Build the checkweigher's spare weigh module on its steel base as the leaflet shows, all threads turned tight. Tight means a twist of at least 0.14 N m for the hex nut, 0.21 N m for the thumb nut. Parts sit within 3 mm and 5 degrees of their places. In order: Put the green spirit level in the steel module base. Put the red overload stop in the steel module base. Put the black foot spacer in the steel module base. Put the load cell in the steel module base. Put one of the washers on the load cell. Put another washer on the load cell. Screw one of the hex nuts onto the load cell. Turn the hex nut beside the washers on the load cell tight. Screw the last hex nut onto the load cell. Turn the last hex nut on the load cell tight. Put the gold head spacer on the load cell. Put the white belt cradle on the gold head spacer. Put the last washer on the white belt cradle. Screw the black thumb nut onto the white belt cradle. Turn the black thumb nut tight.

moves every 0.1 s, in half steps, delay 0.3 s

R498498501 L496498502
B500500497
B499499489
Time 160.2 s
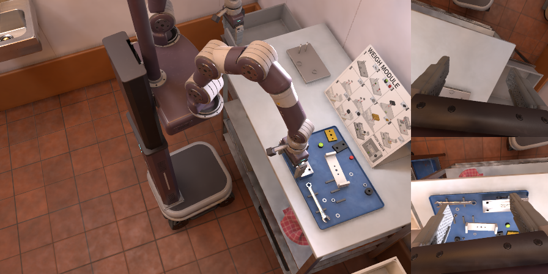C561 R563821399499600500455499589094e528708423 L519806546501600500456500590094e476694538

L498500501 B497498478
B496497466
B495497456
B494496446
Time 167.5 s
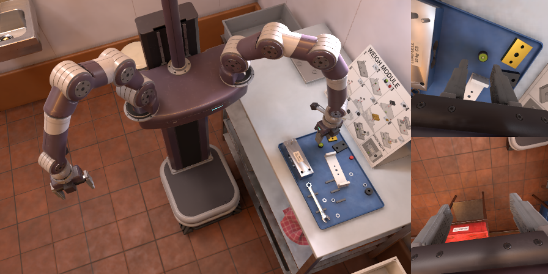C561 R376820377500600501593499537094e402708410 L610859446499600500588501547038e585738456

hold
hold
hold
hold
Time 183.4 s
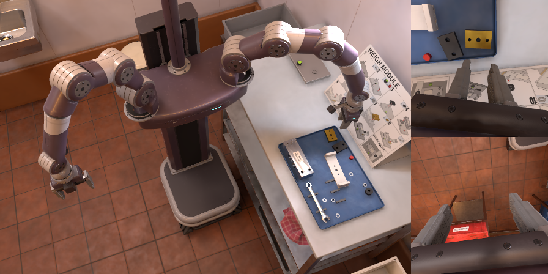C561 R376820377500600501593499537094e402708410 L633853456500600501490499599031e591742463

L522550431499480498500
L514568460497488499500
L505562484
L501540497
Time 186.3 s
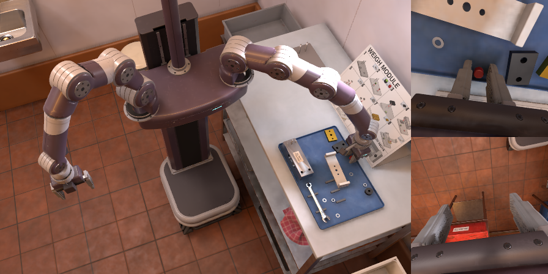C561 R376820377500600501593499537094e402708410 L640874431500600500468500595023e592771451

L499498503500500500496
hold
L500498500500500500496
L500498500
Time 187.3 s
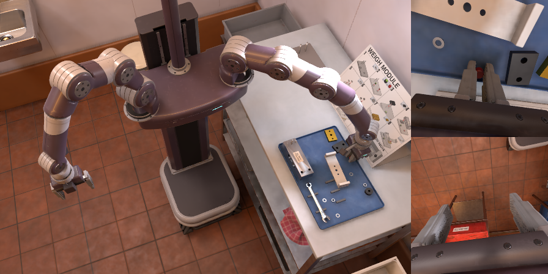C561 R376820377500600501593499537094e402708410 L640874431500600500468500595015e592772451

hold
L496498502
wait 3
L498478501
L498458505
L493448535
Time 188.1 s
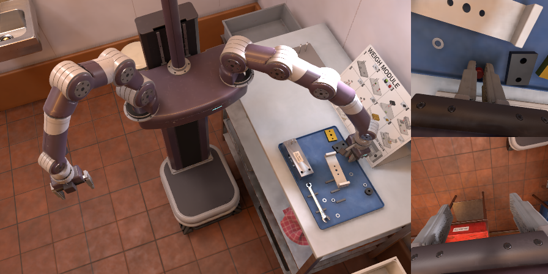C561 R376820377500600501593499537094e402708410 L640874431500600500468500595015e592771451

L485452568
L479462593
L475474604
L475480608
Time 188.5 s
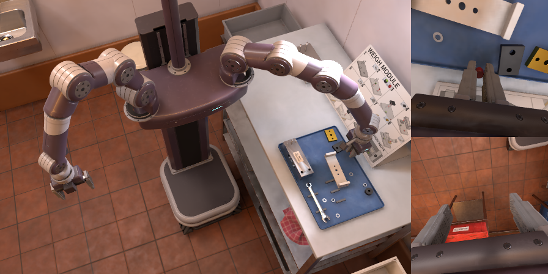C561 R376820377500600501593499537094e402708410 L639865438501600500468500595015e592759455

L475482608
L475482608
L475482608
L476482610500500500500
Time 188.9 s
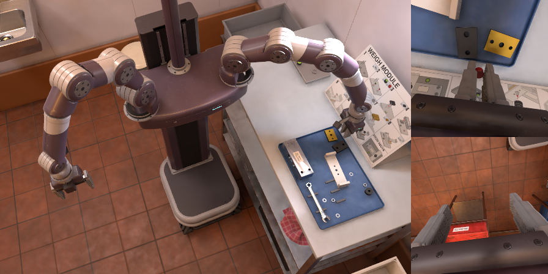C561 R376820377500600501593499537094e402708410 L634861459500600500468500595015e593748467

L476484610
L475482608
L475482608
L475482608
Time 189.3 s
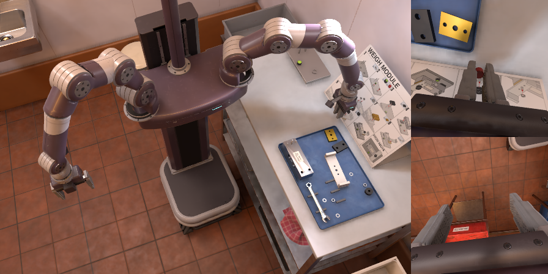C561 R376820378500600501593499537094e402708410 L630858482501600499468501595015e592742482

L477484607
L477484607
L477484607501500502500
L477482607
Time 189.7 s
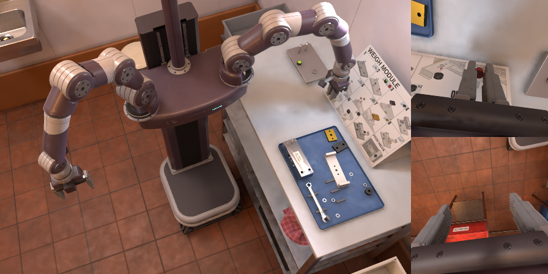C561 R376820378500600501593499537094e402708410 L625854504501600499468501595015e588738497

L478484609
L478486609
L476490605
L480512590
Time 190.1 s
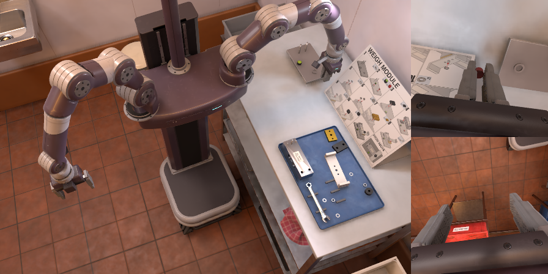C561 R376820378500600501593499537094e402708410 L621851526500600499468501595015e584737510

L484536571
L491546540
L498542514
L498526501
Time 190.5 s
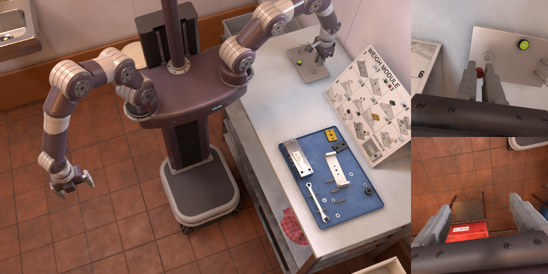C561 R376820378500600501593499537094e402708410 L617853545499600499468501595015e580742522

hold
hold
L500498500
hold
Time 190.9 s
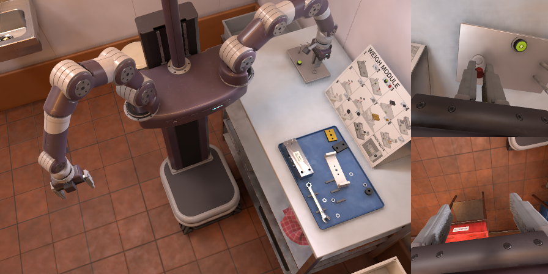C561 R376820378500600501593499537094e402708410 L616859547500600500468500595015e581747523

L500502500
L500516500
L501532497
L501538497
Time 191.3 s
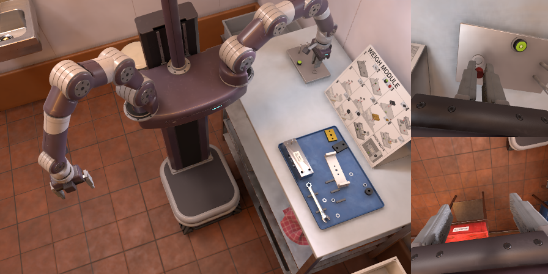C561 R376820378500600501593499537094e402708410 L616859547500600500468500595015e581748523

L502534499
L500526500
L497520499
L499514498
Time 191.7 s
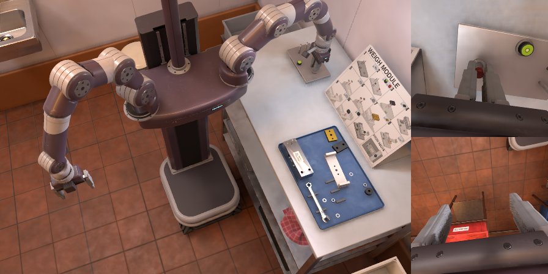C561 R376820378500600501593499537094e402708410 L617867547499600500468500595015e582754524

L499510498
L499504498
hold
hold
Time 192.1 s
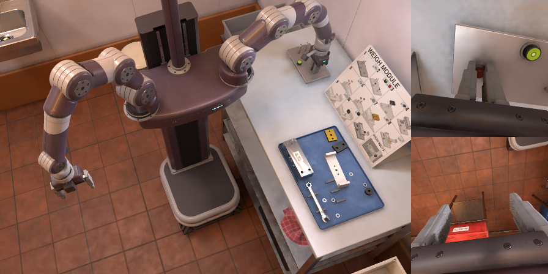C561 R376820378500600501593499537094e402708410 L617870547500600500468500595015e583757524

hold
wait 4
L499498498500500500510
hold
hold
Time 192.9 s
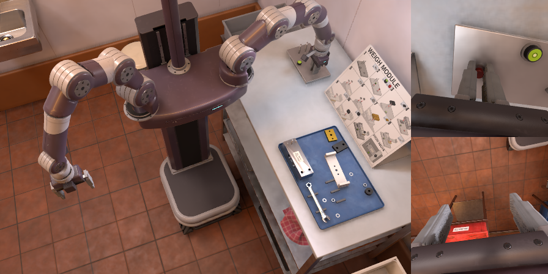C561 R376820378500600501593499537094e402708410 L617871547500600500468500595015e583757524

hold
L500488500
L500468500
L501444488500500500517
L503424470500498500500
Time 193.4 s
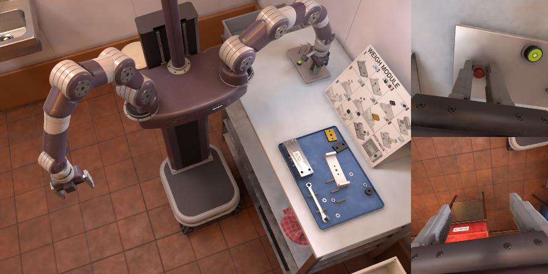C561 R376820378500600501593499537094e402708410 L617870547500600500468500595025e583757524

L507432443500496500500
L511462410500496500500
L512490389498496501500
L514502384498494501500
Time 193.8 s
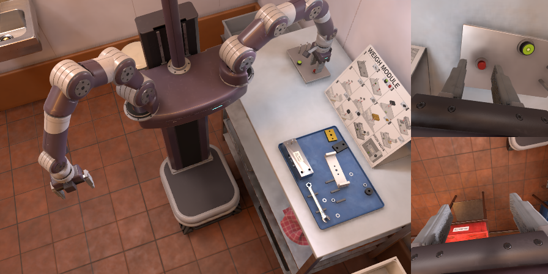C561 R376820378500600501593499537094e402708410 L618858543500600500467500594042e582744519

Re501500502 L516506383498494501500e529490432
L516508383500494500500
L514508384500494500500
L512508385498494501500
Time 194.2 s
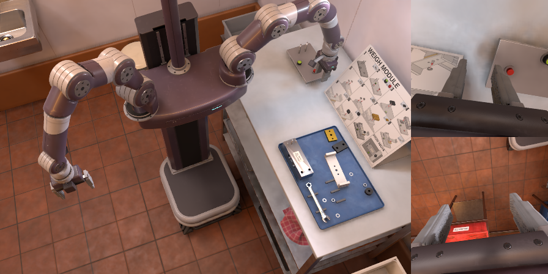C561 R376820378500600501593499537094e403708410 L620856521500600500463500593042e587740506

L514508384498496501500
L514510384498496501500
L514508384497494499500
L516508383499494498500
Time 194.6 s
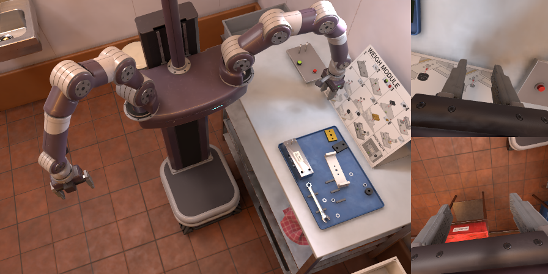C561 R376820378500600501593499537094e403708410 L623858497500600501459499591042e591740490

L516508383499494498500
L514508384498494501500
L515510386
L515512390497496499500
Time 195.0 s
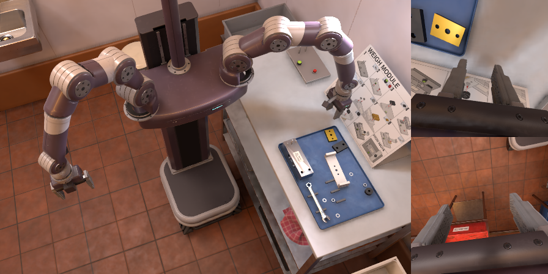C561 R376820378500600501593499537094e403708410 L627860473500600501456499590042e592743473

L512516411499496498500
L506524444
L500522473497498499500
L500512491
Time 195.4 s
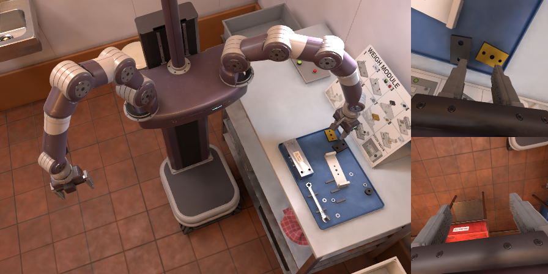C561 R376820377500600501593499537094e403708410 L630862449500600501452499588042e591749459

hold
hold
hold
hold
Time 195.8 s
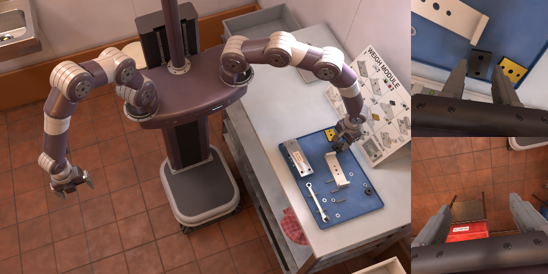C561 R376820377500600501593499537094e403708410 L630866444500600500451500587042e591753457

L499498503
L500498504
hold
hold
hold
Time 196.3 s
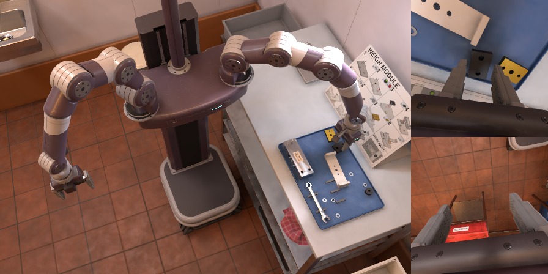C561 R376820377500600501593499537094e403708410 L630866444500600500451500587042e591752457

L492514497
L484528495
L485534496
L493528499
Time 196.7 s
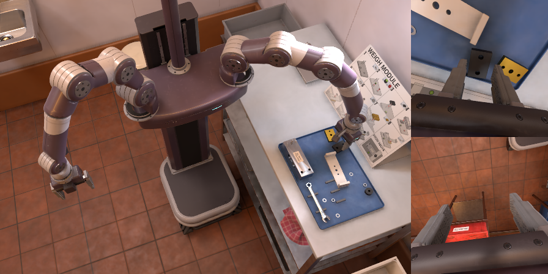C561 R376820377500600501593499537094e403708410 L630867444500600500451500587042e591753457

L497524499
L498518501
L498510501
hold
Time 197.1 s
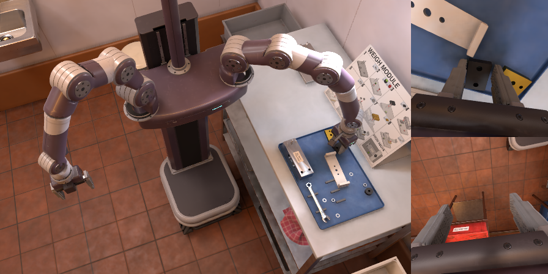C561 R376820377500600501593499537094e403708410 L628874443500600500451500587042e592759456

hold
hold
L499498503500500500460
L499498503500500500460
L499498503500500500490
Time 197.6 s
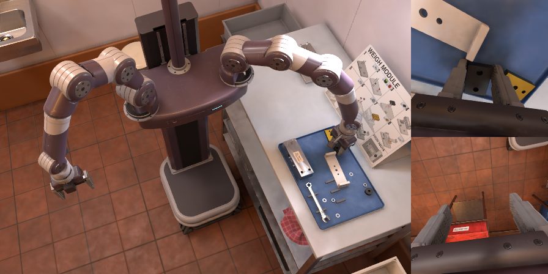C561 R376820377500600501593499537094e403708410 L628875443500600500451500587042e592760456

L498498501500500500490
L498498501500500500490
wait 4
L499478503
L498456505
L495436527500502500500
